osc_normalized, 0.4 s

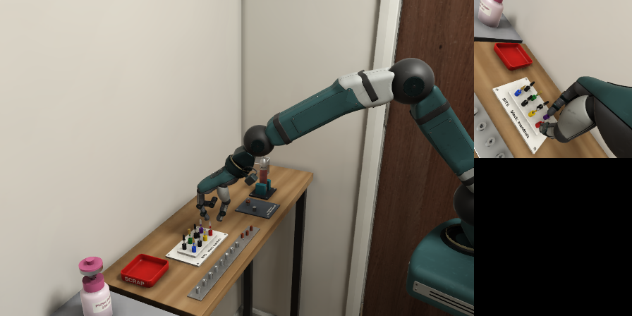R 582 360 77, 0 0 -100, 84 55 0, 8, tips 15 31 124, 16 63 125, 7 44 74. Camera -141 1071 661, 62 -69 -39, -74 -67 0

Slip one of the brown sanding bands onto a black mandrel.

[-0.288, -0.286, -0.007, -0.005, 0.006, -0.041, 0.83, 0.000, 0.000, 0.000, 0.000, 0.000, 0.000, 0.000, 0.000, 0.000]
